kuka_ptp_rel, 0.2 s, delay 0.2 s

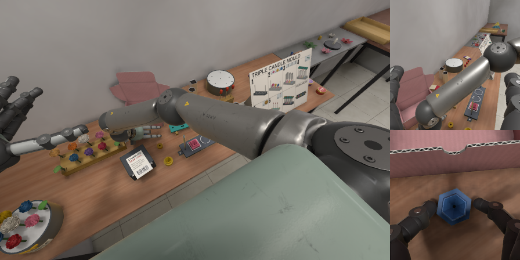R joints 72 -13 -118 41 -62 -27 -93, 660 -13 810, 45 -29 -84, -47 -88 5, 47, tips 0 -33 145, 23 101 131, 0 32 147, -23 101 131. L joints 8 48 17 144 -54 11 167, 432 107 1291, 42 -91 -8, -91 -41 -9, 126, tips 0 76 145, 23 -101 130, 0 -74 147, -23 -101 130. Torso joints 819. Base. Head -30 56. Camera 116 -33 1533, 48 -28 -83, -50 -87 0

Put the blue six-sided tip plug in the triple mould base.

R: GRIP(35.9)
R: SET_thumb({thumb_x 0.0, thumb_y 0.9, thumb_z 0.0})
R: SET_middle({middle_x 0.0, middle_y -1.5, middle_z 0.0})
